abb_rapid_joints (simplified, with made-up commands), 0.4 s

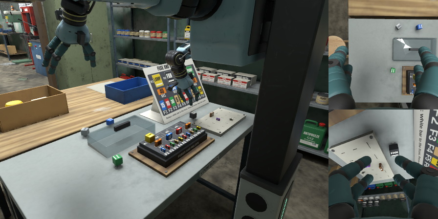R joints 73 41 -110 109 -112 90 -85, 346 -221 134, -14 -38 -91, 94 -34 0, 38, tips 18 -27 131, 19 27 131, -19 27 131, -19 -27 131. L joints 113 86 -110 136 -108 74 -38, 436 295 368, 45 0 -89, 0 -100 0, 112, tips 19 66 131, 19 -66 131, -19 -66 131, -19 66 131. Torso joints 860. Base. Camera -220 600 491, 62 -69 -38, -74 -67 0
T_ROB_R: MoveAbsJ [72.6,40.7,-110.2,108.6,-112.4,89.5,-85.1], v10, fine, tool0;
T_ROB_R: g_MoveTo 37.8;
T_ROB_R: Set_thumb [18.2,-27.2,131.4];
T_ROB_R: Set_index [18.6,26.9,131.0];
T_ROB_R: Set_middle [-18.6,26.9,130.6];
T_ROB_R: Set_ring [-18.6,-26.5,130.7];
T_ROB_L: MoveAbsJ [112.8,86.2,-109.6,136.1,-107.7,73.9,-37.5], v10, fine, tool0;
T_ROB_L: g_MoveTo 111.7;
T_ROB_L: Set_thumb [18.6,66.1,131.0];
T_ROB_L: Set_index [18.6,-66.1,131.0];
T_ROB_L: Set_middle [-18.6,-66.1,131.0];
T_ROB_L: Set_ring [-18.6,66.1,131.0];
Set_torso [860.3];
Set_base [0.0,0.0,0.0];

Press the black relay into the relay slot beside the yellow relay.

T_ROB_R: MoveAbsJ [72.6,48.4,-115.8,107.4,-121.1,81.9,-101.4], v200, fine, tool0;
T_ROB_R: g_MoveTo 37.7;
T_ROB_R: Set_index [18.6,26.6,130.9];
T_ROB_R: Set_middle [-18.6,26.4,130.7];
T_ROB_R: Set_ring [-18.6,-26.4,130.8];
T_ROB_L: MoveAbsJ [112.8,86.1,-109.6,136.0,-107.8,73.9,-37.6], v10, fine, tool0;
Set_base [-0.1,-0.1,0.0];
